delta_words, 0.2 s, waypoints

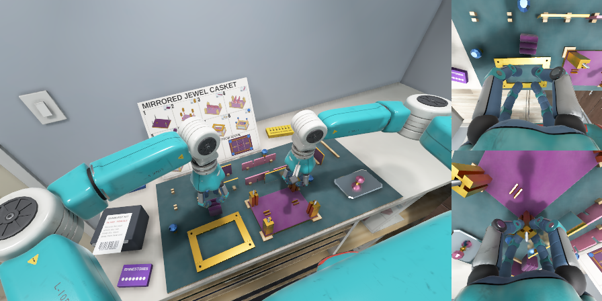R 179 540 415, 0 100 2, -32 -2 95, 16, tips 0 -14 122, 14 0 122, 0 15 123, -15 0 123. L -80 476 324, -1 100 0, 44 0 90, 26, tips 0 20 123, 19 0 123, 0 -19 123, -19 0 123. Base. Camera 611, -6 68 73, 100 9 0

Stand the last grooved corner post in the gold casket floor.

R right 1 tipaway 0 close 14t500501500i498500499m500498499r502500499 L right 19 up 10 away 29 tipaway 1t500500500i500500500m500500500r500500500 B500500500
